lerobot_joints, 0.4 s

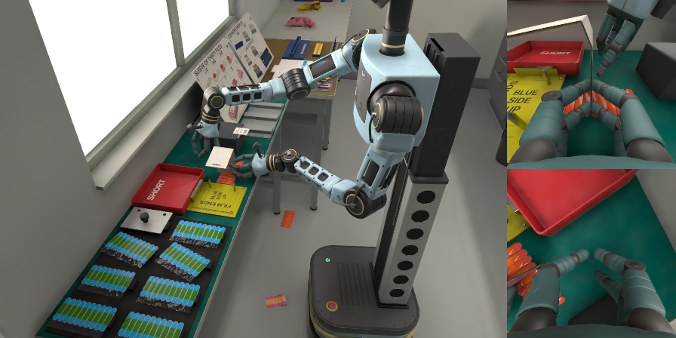R joints 55 6 -39 49 37 -76 67, 653 -100 849, 27 17 -95, 72 -69 8, 5, tips 18 -11 131, 19 11 131, -19 11 131, -19 -79 125. L joints 4 3 -48 89 -61 -41 162, 525 -32 835, 95 -16 -28, -16 -99 0, 0, tips 19 5 130, 19 -6 130, -19 -6 130, -19 5 130. Torso joints 712. Base. Camera 335 1083 1675, 9 -79 -60, -100 -8 -3
{"right_j1.pos": 54.7, "right_j2.pos": 6.1, "right_j3.pos": -39.3, "right_j4.pos": 49.3, "right_j5.pos": 37.0, "right_j6.pos": -75.6, "right_j7.pos": 66.6, "right_grip.pos": 5, "right_thumb_x.pos": 18.2, "right_thumb_y.pos": -10.6, "right_thumb_z.pos": 131.0, "right_index_x.pos": 18.6, "right_index_y.pos": 10.8, "right_index_z.pos": 131.3, "right_middle_x.pos": -18.6, "right_middle_y.pos": 11.4, "right_middle_z.pos": 131.1, "right_ring_x.pos": -18.6, "right_ring_y.pos": -78.8, "right_ring_z.pos": 124.8, "left_j1.pos": 4.3, "left_j2.pos": 2.6, "left_j3.pos": -48.4, "left_j4.pos": 88.6, "left_j5.pos": -61.0, "left_j6.pos": -41.4, "left_j7.pos": 162.0, "left_grip.pos": 0, "left_thumb_x.pos": 18.6, "left_thumb_y.pos": 5.1, "left_thumb_z.pos": 130.4, "left_index_x.pos": 18.6, "left_index_y.pos": -6.0, "left_index_z.pos": 130.4, "left_middle_x.pos": -18.6, "left_middle_y.pos": -6.3, "left_middle_z.pos": 130.3, "left_ring_x.pos": -18.6, "left_ring_y.pos": 4.8, "left_ring_z.pos": 130.5, "t1.pos": 712.2, "forward.pos": 0.0, "left.pos": 0.0, "turn_left.pos": 0.0}

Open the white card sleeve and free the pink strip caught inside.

{"right_j1.pos": 53.9, "right_j2.pos": 4.9, "right_j3.pos": -39.6, "right_j4.pos": 46.2, "right_j5.pos": 36.4, "right_j6.pos": -72.5, "right_j7.pos": 65.8, "right_grip.pos": 5, "right_thumb_x.pos": 18.2, "right_thumb_y.pos": -10.5, "right_thumb_z.pos": 131.0, "right_index_x.pos": 18.6, "right_index_y.pos": 10.7, "right_index_z.pos": 131.3, "right_middle_x.pos": -18.6, "right_middle_y.pos": 11.4, "right_middle_z.pos": 131.2, "right_ring_x.pos": -18.6, "right_ring_y.pos": -78.6, "right_ring_z.pos": 125.0, "left_j1.pos": 4.3, "left_j2.pos": 2.7, "left_j3.pos": -48.4, "left_j4.pos": 88.5, "left_j5.pos": -61.0, "left_j6.pos": -41.3, "left_j7.pos": 162.0, "left_grip.pos": 0, "left_thumb_x.pos": 18.6, "left_thumb_y.pos": -21.1, "left_thumb_z.pos": 114.3, "left_index_x.pos": 18.6, "left_index_y.pos": 32.9, "left_index_z.pos": 94.4, "left_middle_x.pos": -18.6, "left_middle_y.pos": 32.8, "left_middle_z.pos": 97.7, "left_ring_x.pos": -18.6, "left_ring_y.pos": -34.6, "left_ring_z.pos": 96.1, "t1.pos": 712.1, "forward.pos": -0.1, "left.pos": 0.0, "turn_left.pos": 0.0}
